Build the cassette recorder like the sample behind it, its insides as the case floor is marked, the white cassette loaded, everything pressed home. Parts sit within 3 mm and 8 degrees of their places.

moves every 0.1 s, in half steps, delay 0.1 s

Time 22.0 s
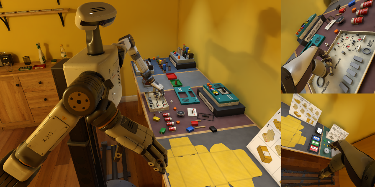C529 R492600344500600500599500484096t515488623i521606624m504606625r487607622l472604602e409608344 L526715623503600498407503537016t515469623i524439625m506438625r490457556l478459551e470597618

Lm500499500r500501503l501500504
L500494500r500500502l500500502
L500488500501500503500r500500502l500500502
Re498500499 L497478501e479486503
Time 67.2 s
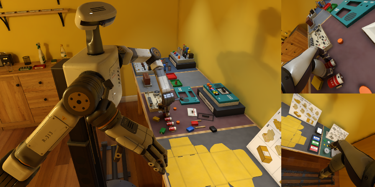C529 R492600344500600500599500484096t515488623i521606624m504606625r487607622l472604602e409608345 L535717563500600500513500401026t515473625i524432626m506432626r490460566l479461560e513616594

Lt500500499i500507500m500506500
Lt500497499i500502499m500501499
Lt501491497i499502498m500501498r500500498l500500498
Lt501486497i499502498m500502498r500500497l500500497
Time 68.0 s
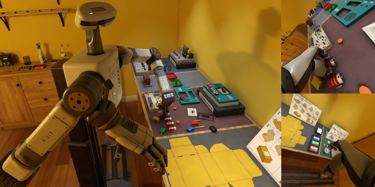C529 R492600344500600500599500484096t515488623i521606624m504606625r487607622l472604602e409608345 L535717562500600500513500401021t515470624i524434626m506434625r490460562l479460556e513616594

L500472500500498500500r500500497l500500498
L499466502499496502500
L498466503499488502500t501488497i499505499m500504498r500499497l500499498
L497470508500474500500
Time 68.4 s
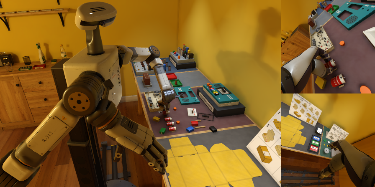C529 R492600344500600500599500484096t515488623i521606624m504606625r487607622l472604602e409608345 L535711563500600499515499401021t515471624i524435625m506435625r490460559l479460554e512614596

L495480511500458500500
L492490516502444501500t501489497r500499499l500499499
L489496519500432500500
L488498521500424500500
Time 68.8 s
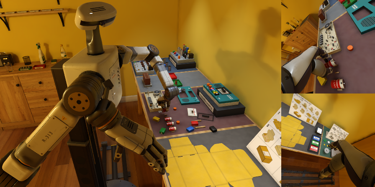C529 R492600344500600500599500484096t515488623i521606624m504606625r487607622l472604602e409608345 L534707565500600500540500408021t515471624i523435626m507435625r490459557l478459552e511612597

L488500521500420500500r499499499l500499499e488496511
L488500521500422500500e487492513
L488500521500424500500
L488500521499422502500
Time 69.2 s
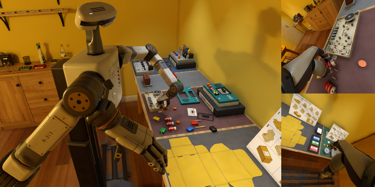C529 R492600344500600500599500484096t515488623i521606624m504606625r487607622l472604602e409608345 L531707570500600500585500447021t515471624i523435625m507435625r490458556l478458551e508612600

L488500521499420502500
L490500522500422500500
L487500523500422500500
L488500521500422500500
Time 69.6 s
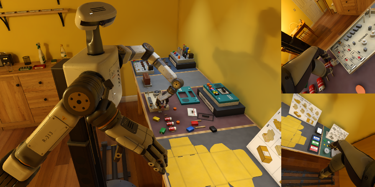C529 R492600344500600500599500484096t515488623i521606624m504606625r487607622l472604602e409608344 L529707573500600500600500493021t515471624i523435625m507435625r490458556l478458551e502611604

L487500523500422500500
L488500521500422500500
L488500521498424499500
L488500521498422499500
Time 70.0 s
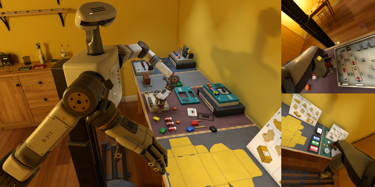C529 R492600344500600500599500484096t515488623i521606624m504606625r487607622l472604602e409608344 L527708577500600500589500546021t515471624i523435625m507435625r490458556l478458551e494608609

L487500523500422500500
L488500521500422500500
L487500520500422500500
L487500520500424500500
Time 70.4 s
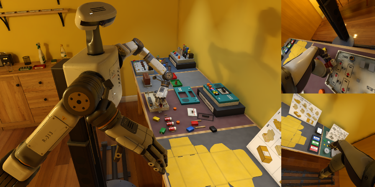C529 R492600344500600500599500484096t515488623i521606624m504606625r487607622l472604602e409608345 L525708582499600500551500586021t515471624i523435625m507435625r490458556l478458551e485604613

L487500520500428500500
L489500519498436499500
L493500514499450497500
L496500509501466498500
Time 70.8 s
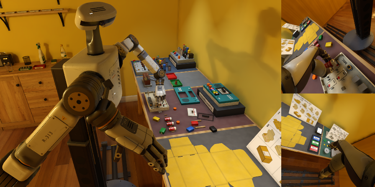C529 R492600344500600500599500484096t515488623i521606624m504606625r487607622l472604602e409608345 L523708586499600500504500600021t515471624i523435625m507435625r490458556l478458551e476598616

L498500503500480500500
L499500502
hold
hold
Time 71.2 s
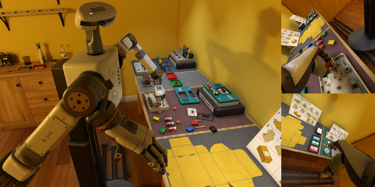C529 R492600344500600500599500484096t515488623i521606624m504606625r487607622l472604602e409608344 L522708587500600500486500599021t515471624i523435625m507435625r490458556l478458551e474596617

hold
L498500499
L498502499
L498506499
L500508500
L500510500
L498512499
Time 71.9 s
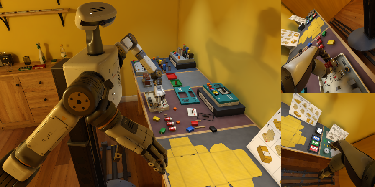C529 R492600344500600500599500484096t515488623i521606624m504606625r487607622l472604602e409608344 L522709587500600500486500599021t515471624i523435625m507435625r490458556l478458551e474596617

L498512499
L498512499
L499512502
L497510501
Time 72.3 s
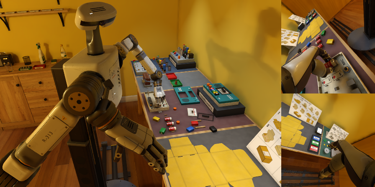C529 R492600344500600500599500484096t515488623i521606624m504606625r487607622l472604602e409608344 L522711587500600500486500599021t515471624i523435625m507435625r490458556l478458551e475598617

L500508500
hold
L498504499
hold
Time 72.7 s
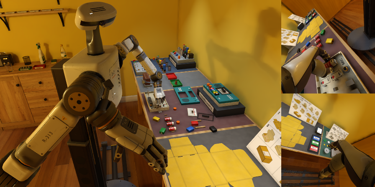C529 R492600344500600500599500484096t515488623i521606624m504606625r487607622l472604602e409608344 L521713587500600500486500599021t515471624i523435626m507435625r490458556l478458551e476599616

hold
Lt502493499i500504499m499503500
Lt501498500i500501500m500501500
Lt500501500i500499500m500499500
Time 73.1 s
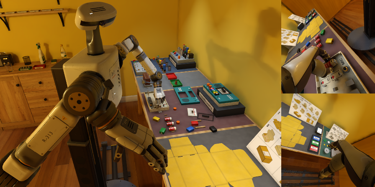C529 R492600344500600500599500484096t515488623i521606624m504606625r487607622l472604602e409608344 L521713587500600500486500599021t514471624i523435625m506435625r490458556l478458551e476599616

Lt500502500i500497500m501497500
hold
L500500500
hold
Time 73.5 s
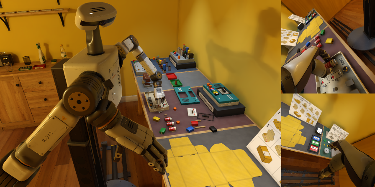C529 R492600344500600500599500484096t515488623i521606624m504606625r487607622l472604602e409608344 L521713587500600500486500599023t514472624i523434625m507434624r490458556l478458551e476598616

Li500497500m500498500
Lm500497500
L500498500t500502500i500496501
L500492500
L500484500t500502499
L503476499m500502500
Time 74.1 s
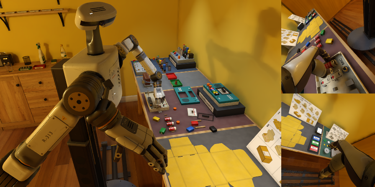C529 R492600344500600500599500484096t515488623i521606624m504606625r487607622l472604602e409608344 L521712587500600500486500599027t514474624i523432625m507431624r490458556l478458551e476598617

L503468499500502500500t501500500r500501502l500501502
L501468496500510500500t501503501i500498500m499498501r500501504l500501503
L504474491500524500500l501502505
L507482483500540500500m500497501r500501506l501501503
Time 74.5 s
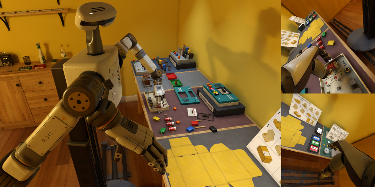C529 R492600344500600500599500484096t515488623i521606624m504606625r487607622l472604602e409608344 L521707587500600500489500599029t515475624i523430626m507432624r490459558l478459553e473595617

L511492476500556500500l501502504
L514498471500570500500t500501500i501500499m500499500r500501505
L515504467500576500500r500500502l501501503
L515504467500580500500r500500502l500500502e558532481
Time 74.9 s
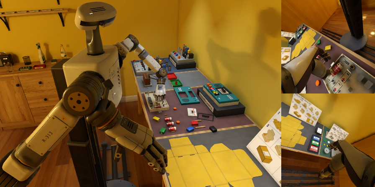C529 R492600344500600500599500484096t515488623i521606624m504606625r487607622l472604602e409608344 L523704582500600500525500597033t515477624i523429626m507429625r490460564l479461558e478599616

L513504466502580501500e562532476
L515502467502580501500e561532473
L511506466501578503500e558530471
L515504467500578500500
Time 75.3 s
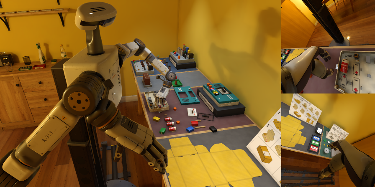C529 R492600344500600500599500484096t515488623i521606624m504606625r487607622l472604602e409608344 L526705576500600500568500573034t515478624i524429625m506429625r490460566l478461560e489606612

L516502465500580500500
L513504466500580500500
L513504466500580500500
L513504466500578500500
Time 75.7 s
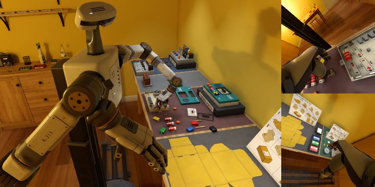C529 R492600344500600500599500484096t515488623i521606624m504606625r487607622l472604602e409608345 L529706569500600499598500520034t515478624i524428625m506429625r490460566l478461560e500611605

L513504466500578500500
L515504467502580501500
L513504466503580499500e543508464
L515504467501578498500
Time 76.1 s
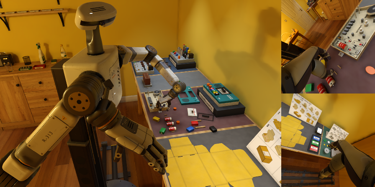C529 R492600344500600500599500484096t515488623i521606624m504606625r487607622l472604602e409608345 L532707562500600499593500464034t515478624i524428625m506429625r490460566l478461560e509614598

L513504466500578500500
L512504467500578500500
L512504467500578500500
L513504470500574500500
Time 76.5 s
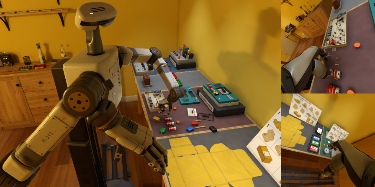C529 R492600344500600500599500484096t515488623i521606624m504606625r487607622l472604602e409608344 L534707555500600500561500421034t515478624i524428625m506429625r490460566l478461560e516616592

L512506472500562500500
L509508479500548500500
L503512488500530500500
L503514495500516500500
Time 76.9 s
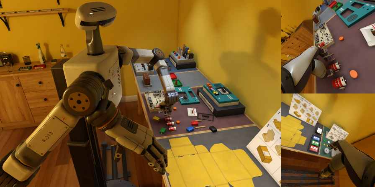C529 R492600344500600500599500484096t515488623i521606624m504606625r487607622l472604602e409608344 L536708550500600500524500403034t515478624i524428625m506429625r490460566l478461560e519616588

L501514498
L500512500
L500508500
L500504500
